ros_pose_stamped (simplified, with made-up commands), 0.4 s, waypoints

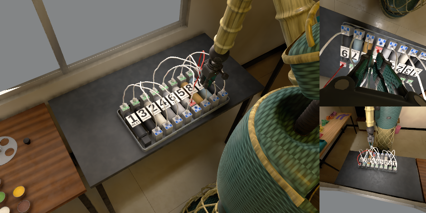R 540 -227 269, 15 -1 -99, 7 100 0, 13. Base. Camera 13 515 1295, 44 -37 -82, -62 -78 2
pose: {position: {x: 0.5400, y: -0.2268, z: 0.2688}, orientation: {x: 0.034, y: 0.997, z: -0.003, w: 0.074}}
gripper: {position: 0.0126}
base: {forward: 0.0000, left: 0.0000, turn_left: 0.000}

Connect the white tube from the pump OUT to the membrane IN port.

pose: {position: {x: 0.5151, y: -0.1876, z: 0.1669}, orientation: {x: 0.036, y: 0.981, z: -0.007, w: 0.190}}
gripper: {position: 0.0000}
